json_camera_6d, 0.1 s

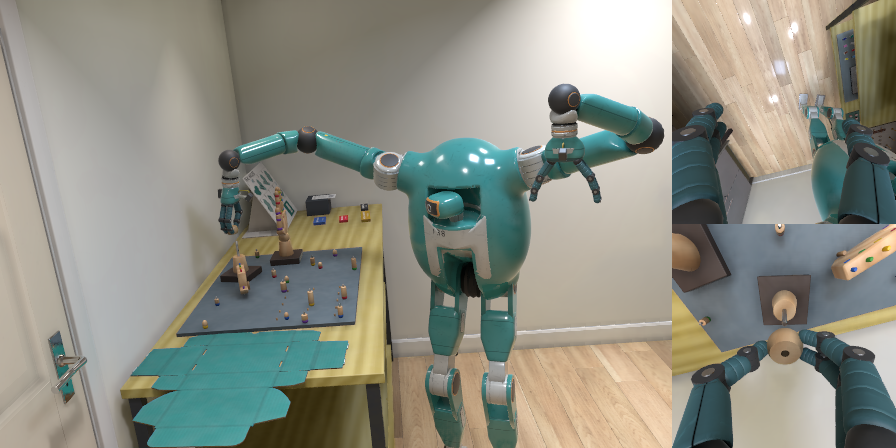R -357 12 2104, -1 95 31, -32 29 -90, 31, tips 0 -25 145, 12 23 146, -12 24 146. L 562 -69 1503, 10 96 26, -90 -2 44, 126, tips 0 75 145, 12 -74 147, -12 -74 147. Base. Camera 1560, -11 -96 -26
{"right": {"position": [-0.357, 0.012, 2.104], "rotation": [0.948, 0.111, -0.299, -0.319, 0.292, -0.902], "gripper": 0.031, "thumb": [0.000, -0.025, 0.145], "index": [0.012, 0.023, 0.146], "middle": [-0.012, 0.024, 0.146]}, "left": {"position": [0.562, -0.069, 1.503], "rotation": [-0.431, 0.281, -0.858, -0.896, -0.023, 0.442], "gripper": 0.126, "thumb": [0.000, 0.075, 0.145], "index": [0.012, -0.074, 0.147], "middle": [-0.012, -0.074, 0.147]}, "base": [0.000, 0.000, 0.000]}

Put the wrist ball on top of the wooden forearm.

{"right": {"position": [-0.353, 0.017, 2.104], "rotation": [0.948, 0.122, -0.295, -0.319, 0.294, -0.901], "gripper": 0.017, "thumb": [0.000, -0.018, 0.143], "index": [0.012, 0.018, 0.145], "middle": [-0.012, 0.018, 0.145]}, "left": {"position": [0.562, -0.069, 1.503], "rotation": [-0.431, 0.281, -0.858, -0.896, -0.023, 0.443], "gripper": 0.126, "thumb": [0.000, 0.075, 0.145], "index": [0.012, -0.074, 0.147], "middle": [-0.012, -0.074, 0.147]}, "base": [0.000, 0.000, 0.000]}
